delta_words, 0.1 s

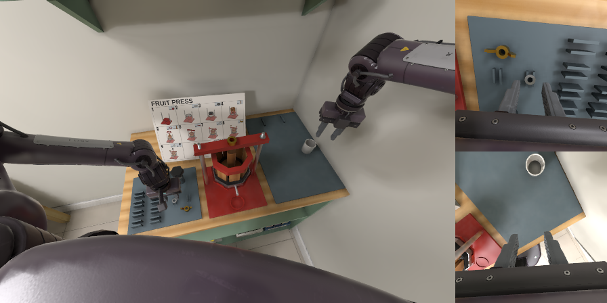R 351 461 400, 0 100 0, 96 0 -27, 40. L -229 676 250, 0 100 0, -98 0 -21, 34. Base. Head 11 54. Camera 730, 0 82 58, 100 0 0

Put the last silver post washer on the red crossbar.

R right 0 L right 3 B500500500
